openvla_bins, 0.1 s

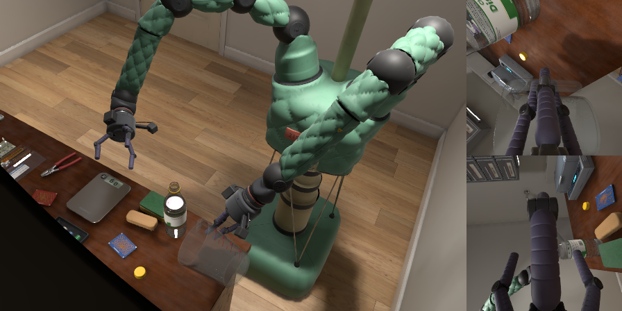R -322 8 1109, 10 78 -61, -58 55 60, 102. L -54 206 1069, -68 62 39, 65 27 71, 16. Camera 1034, 8 -69 -72

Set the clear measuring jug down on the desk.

128 128 128 128 128 128 254 130 123 128 131 116 139 3
